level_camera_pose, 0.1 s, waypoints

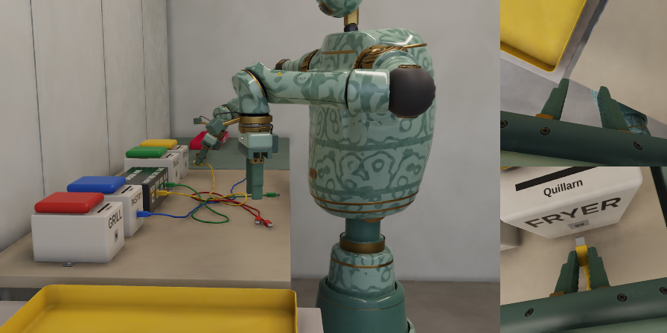R -200 387 2194, -50 86 3, 8 1 100, 15. L 7 259 1133, -1 100 0, -20 0 98, 42. Base. Camera 443, 0 18 98, 100 0 0
R450597799450586503508501600015 L502565533499600500480500598042 B500500500

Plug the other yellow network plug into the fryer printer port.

R446597799450586503507501600000 L502565533500600500480500598042
